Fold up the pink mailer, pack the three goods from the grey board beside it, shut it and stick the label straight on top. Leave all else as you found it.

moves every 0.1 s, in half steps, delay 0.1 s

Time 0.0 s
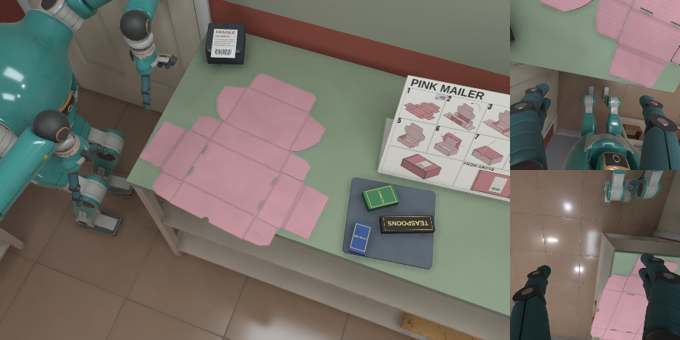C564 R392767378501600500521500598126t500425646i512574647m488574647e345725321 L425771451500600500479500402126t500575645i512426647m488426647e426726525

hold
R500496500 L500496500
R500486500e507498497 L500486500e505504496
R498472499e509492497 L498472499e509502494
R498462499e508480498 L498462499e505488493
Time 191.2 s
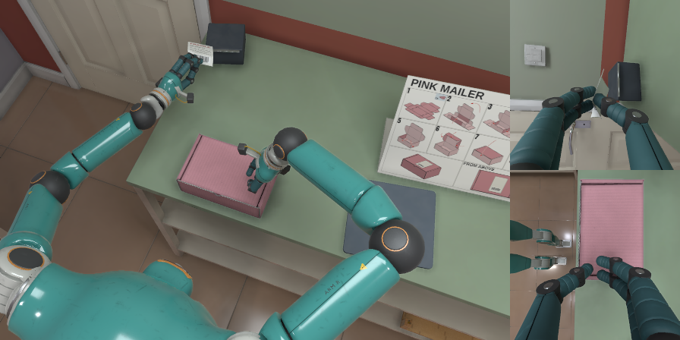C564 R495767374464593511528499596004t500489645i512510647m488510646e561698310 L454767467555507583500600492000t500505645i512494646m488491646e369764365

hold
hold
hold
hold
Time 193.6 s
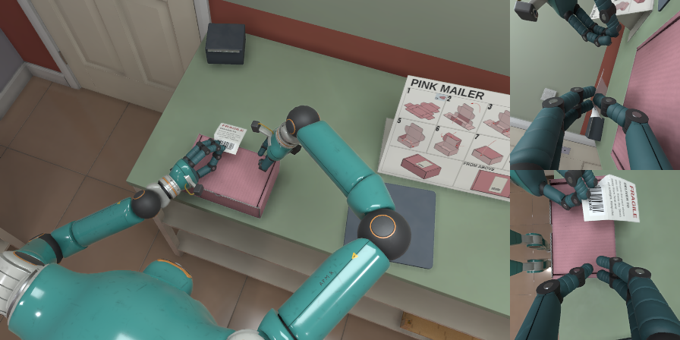C564 R502768390465593513534500594004t500489645i512510647m488510646e557702316 L475768392576497565522595479000t500505645i512494646m488491646e363793329

L517512439500508493500
L512520465
L506516485
L501506496500502500500
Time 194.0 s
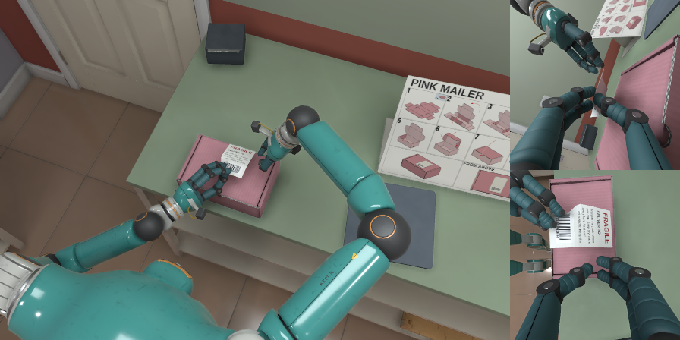C564 R502768390465593513534500594004t500489645i512510647m488510646e557702316 L478770381578494562525594478000t500505645i512494646m488491646e365796320

hold
hold
hold
hold
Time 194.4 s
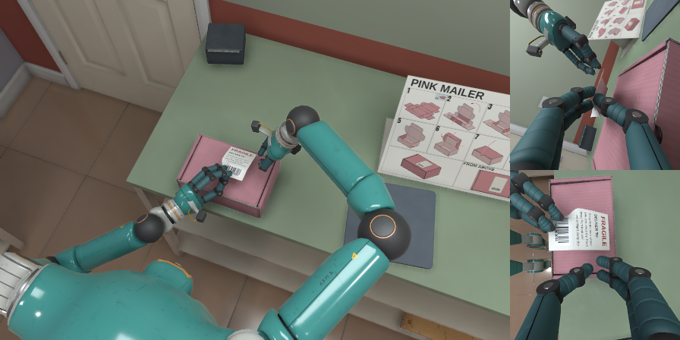C564 R502768390465593513534500594004t500489645i512510647m488510646e557702316 L478771380579494561525594478000t500505645i512494646m488491646e364796320

L501500503
hold
hold
hold
L492500497500504500500
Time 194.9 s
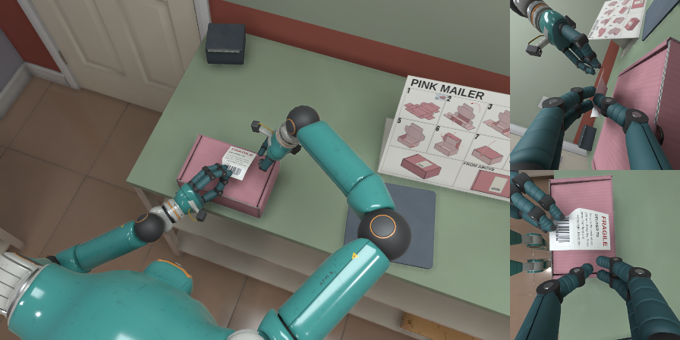C564 R502768390465593513534500594004t500489645i512510647m488510646e557702316 L478771381579494561525594478000t500505645i512494646m488491646e364796321

L486504495498508499500
L485512497492506502500
L489520498486504507500e474482528
L495520497477502509500e480478540
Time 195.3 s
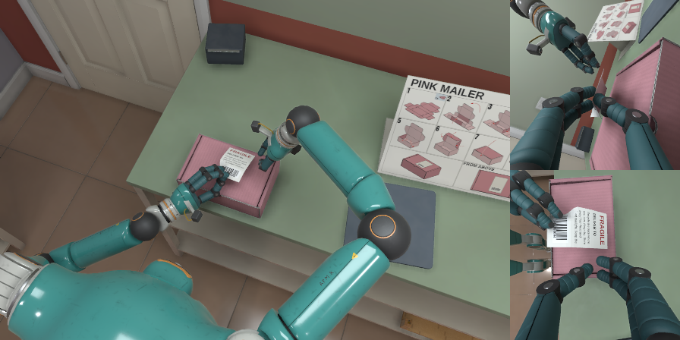C564 R502768390465593513534500594004t500489645i512510647m488510646e557702316 L476772380581496558523594474000t500505645i512494646m488491646e360794322

L497518498470498511500
L499514497473498511500
L499510497480500508500
L499504497489500505500
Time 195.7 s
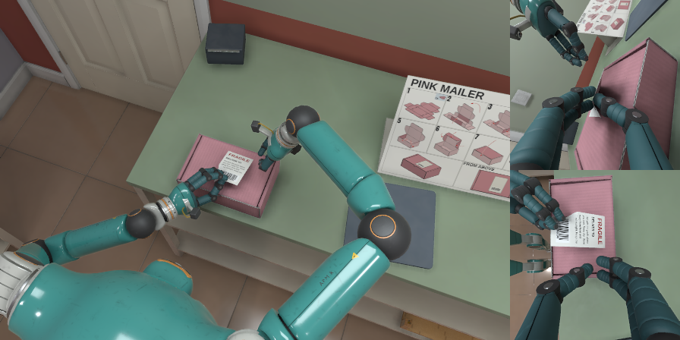C564 R502767390465593513534500594004t500489645i512510647m488510646e557702316 L475777379581513557516589457000t500505645i512494646m488491646e357790330

hold
hold
hold
L506498502504496498500
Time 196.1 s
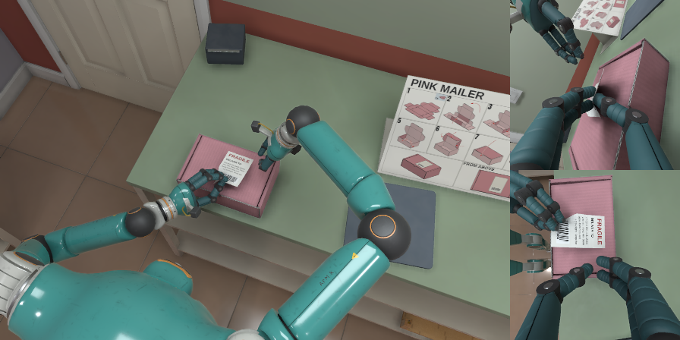C564 R502768390465593513534500594004t500489645i512510647m488510646e557702316 L475777379581517556515587453000t500505645i512494646m488491646e357789332

L512494503511494495500
L518490502519492494500
L518486502524492492500
L511484502526496491500
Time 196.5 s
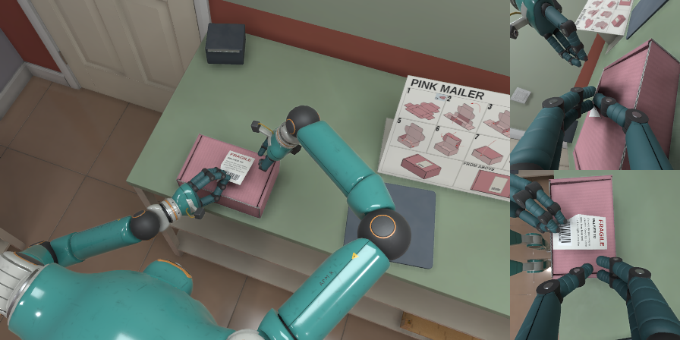C564 R502768390465593513534500594004t500489645i512510647m488510646e557702316 L477776380579510561519590460000t500505645i512494646m488491646e362793328

L502484501526504491500
L488490504516514494500
L478498504503522499500
L482508502491516503500
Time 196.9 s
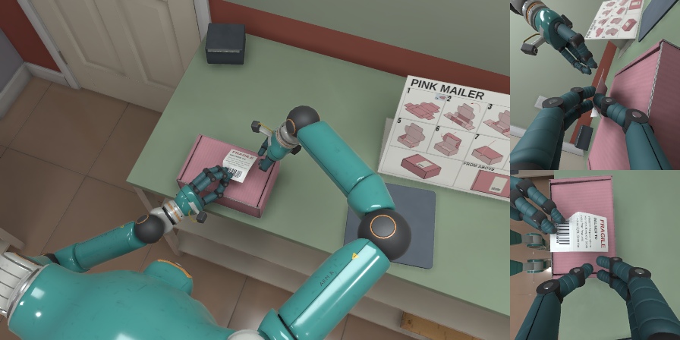C564 R502768390465593513534500594004t500489645i512510647m488510646e557702316 L478772380581495559524594475000t500505645i512494646m488491646e361794323

L493516500483506508500
L498516499476500510500e489476541
L498514499475498512500e494474544
L498510499479498510500e498480535
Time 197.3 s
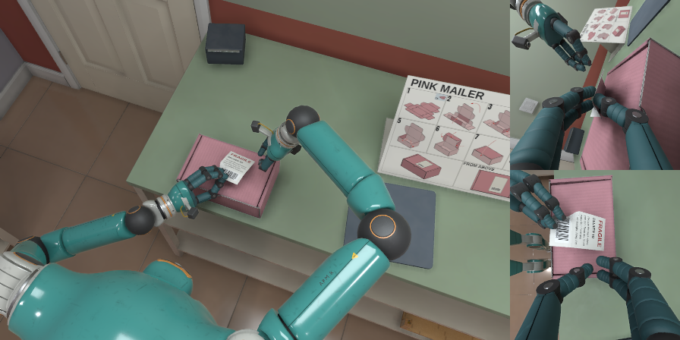C564 R502768390465593513534500594004t500489645i512510647m488510646e557702316 L475776380584508553516590461000t500505645i512494646m488491646e354787335

L498506499484498506500e500486524
L501504498492500504500
L501500498498500503500
hold
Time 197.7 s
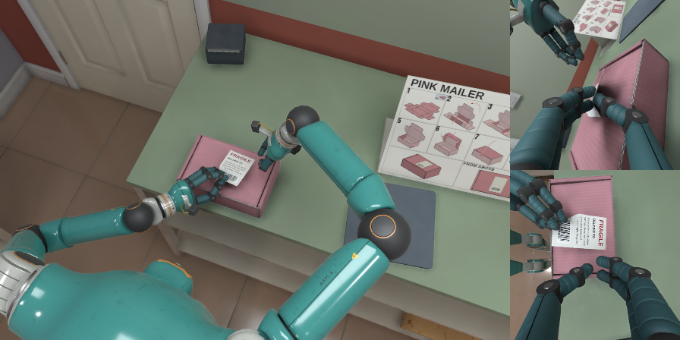C564 R502768390465593513534500594004t500489645i512510647m488510646e557702316 L475777380584517552513587452000t500505645i512494646m488491646e354785338

L500500500
hold
R492504504496500492500
R482508509490500486500e463486533
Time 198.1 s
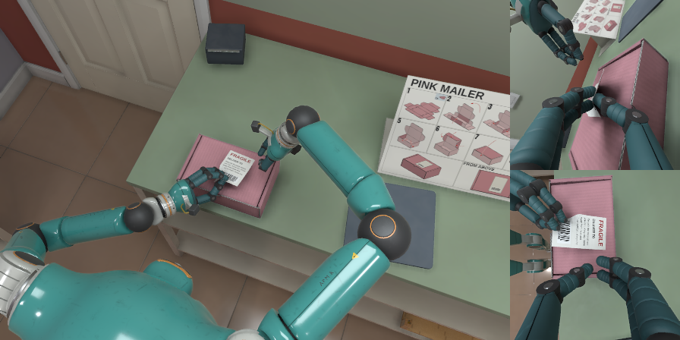C564 R502768390465593513534500594004t500489645i512510647m488510646e557702316 L475777380583517553512587452000t500505645i512494646m488491646e354784339

R468512515483498479500
R462516517480498472500
R458520520478498468500
R458522520479498471500
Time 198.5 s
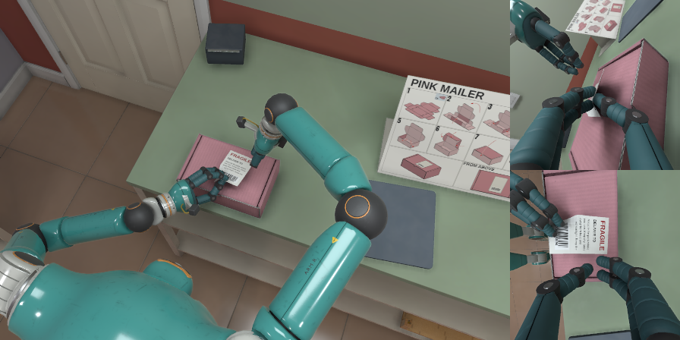C564 R496770392480598502534505594004t500489645i512510647m488510646e545700327 L475777380583517553512587452000t500505645i512494646m488491646e354784338

R448542516485498480500
R446560512493498488500
R462558506 L502500501
R486542503e483520510 L501500503
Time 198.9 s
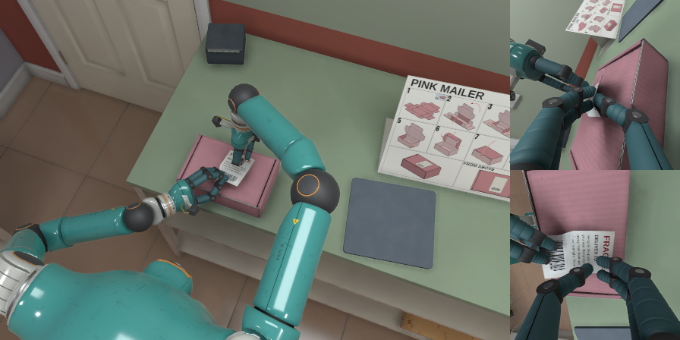C564 R485781396496599490534511594004t500489645i512510647m488510646e524707338 L475777380583517553512587452000t500505645i512494646m488491646e354784338

R497528501500500500500e493508503 Lt500498499i500505498m500504498
R499522497 L501502503
hold
Ri500504502m500504502
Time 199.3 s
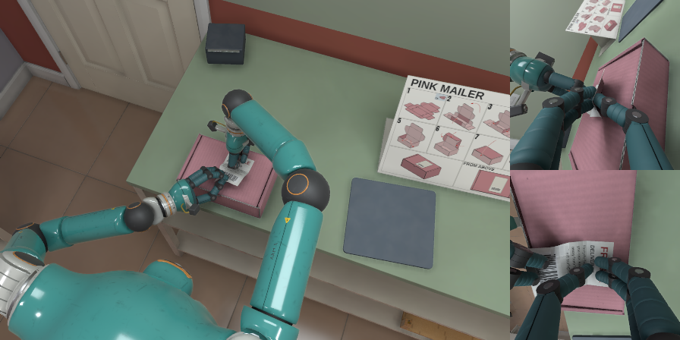C564 R485784396497600491534510594001t500489645i512507645m488507644e523707339 L475777380583517553512587452000t500506645i512495646m488491646e354784339

R499518494i500505503m500505503
Lt500496498i500503498
Rt500502499i500503502m500504502 Lt500497499i500502499m500503499
Rt500505498i500500501m500501501 L502498501495500504500t500499500i500501500m500501500
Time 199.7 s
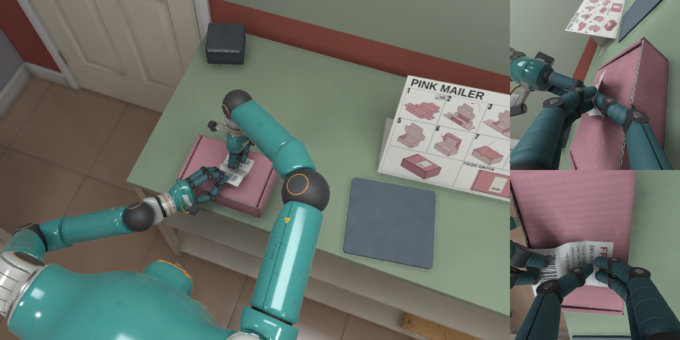C564 R485784396497600491534510594001t500489645i512507645m488507644e523707339 L475777380583517553512587452000t500506645i512495646m488491646e354784339

Rt500507497i500498500m500499500 L503498502487498508500t500501500i500499500m500499500
Rt500506497m500499500 L505500503481498514500t500503500i500498500m500498500
L508502503478496519500t500504500i500496500m500497500
R499516494t500502499 L509502501474496521500t500505500i500495500m500496499
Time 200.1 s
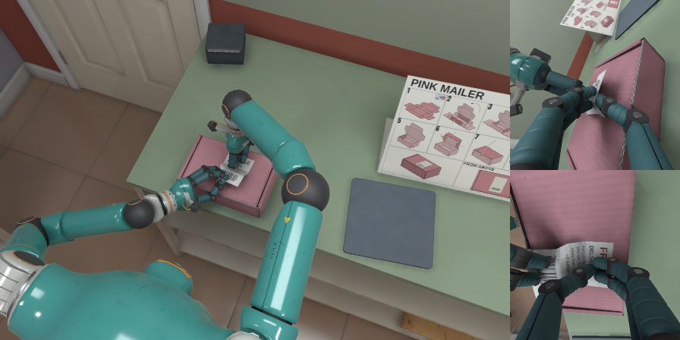C564 R485785396497600491534510594000t500494643i512504643m488505643e523707339 L476778380581526552508583445000t500507645i512494646m488489646e356782344

Rt500502500i500501501 L510500500474498521500t500511501i500492501m500492500
L509500501474498521500t500511500m500492500
L509502501474496521500t500510500i500495500m500496500
L509502501474496521500t500504500m500501500e540468544
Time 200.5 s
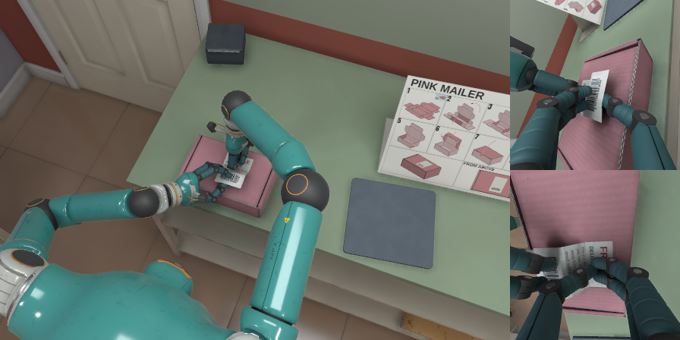C564 R484785396496599490534510594000t500495642i512504643m488504643e523708339 L477779380573551545496570429017t500518645i512486647m488481646e365775356

Rt500500501m500502502 L506500499475496519500t500499501
Ri500502502 L501500488484498513500
Rt500499501i500503502 L496502478t500497500i500497501
Rt500498501m500503502 L493502471t500499500i500498501
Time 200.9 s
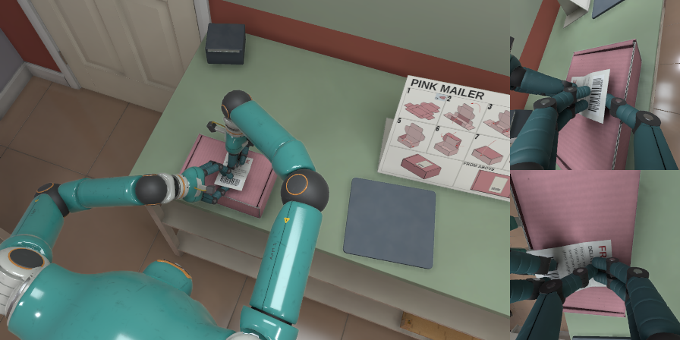C564 R484785396496599490534511594000t500495643i512504643m488504643e523708339 L478779379566564539490558419017t500518646i512485646m488483646e370771361

Rt500497501i500504502m500504502 L490500472i500499501
Rt500497502m500504503 L491500477
Rt500496502i500505503m500505503 L495502487
Rt500497502 L497502493
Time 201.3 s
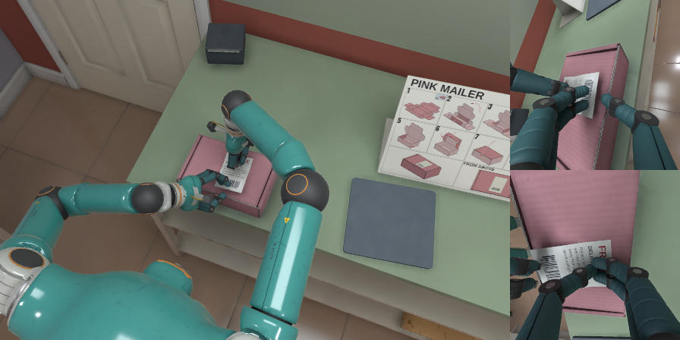C564 R484785396496599490534510594000t500495643i512504643m488504643e523708339 L476779372566565538490558419017t500517646i512483647m488483646e370773359

hold
Rt500497502
Rt500496502
L498498503t500504500i500496500m500496501
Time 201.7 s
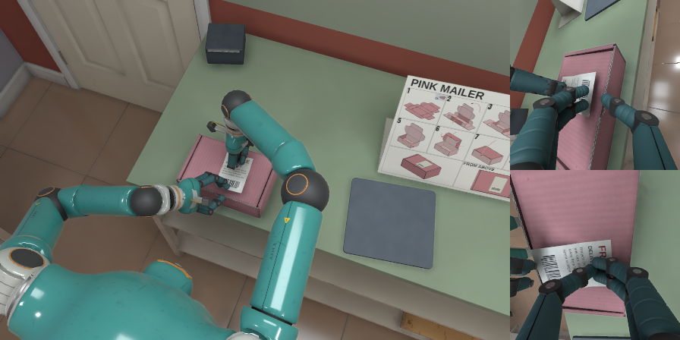C564 R484785396496599490534510594000t500494643i512504644m488504643e523707339 L475779371566565538490558419017t500517646i512483647m488483646e369773359

R504516498500502500500i500506503m500506503 L484490509502496501500t500513500i500488500m500488501
R501516498500506500500 L465480515504490501500t500520500i500480499m500480500
R501516498498510499500 L444468522508484498500t500517500i500482500m500482500
R501516498498512499500 L430456532509482497500e447476500
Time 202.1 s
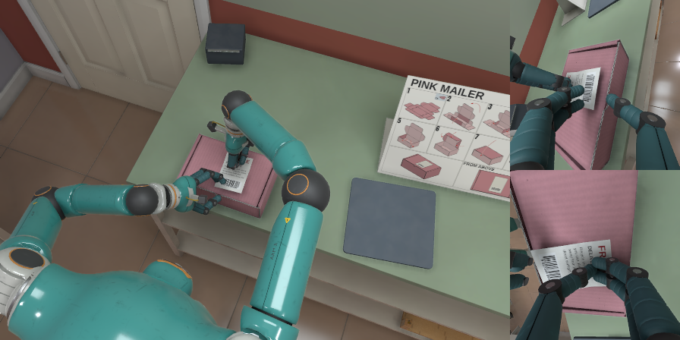C564 R484785396496600491536510593000t500494643i512504644m488504643e523707339 L472777373564564541492559420038t500529646i512473647m488473647e367772359

R501516498500512500500 L427452543508482498500i500495500m500495500e443466505
R501516498499512502500i500505503m500505503 L432454550508482498500t500502500e447464503
R501516498499510502500 L437454557508484498500
R501516498498506499500t500498501 L441454559508486498500
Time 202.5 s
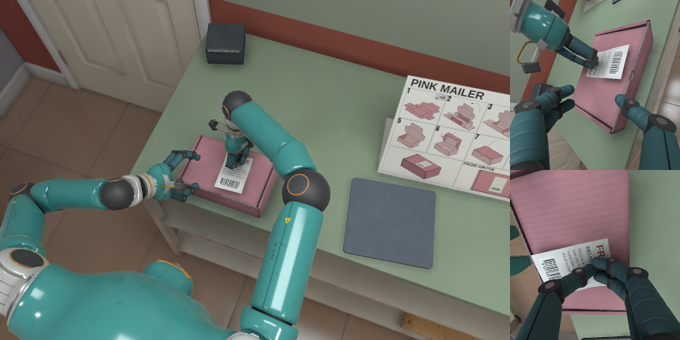C564 R484785396495599491544510589000t500493643i512504644m488505644e524707339 L456767382559560554504565424059t500538646i512462647m488462647e355766359

R499516497498504499500 L453462551506488499500
L468474536503492499500
Rt500497502 L484488520503496499500
L495498507
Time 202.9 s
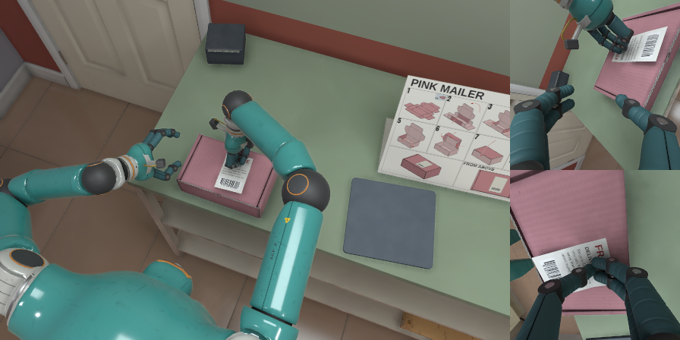C564 R484785396496599491547510588000t500493643i512503644m488505644e523707339 L445758392555557561511568427059t500539646i512462647m488462647e347759359

hold
hold
hold
hold
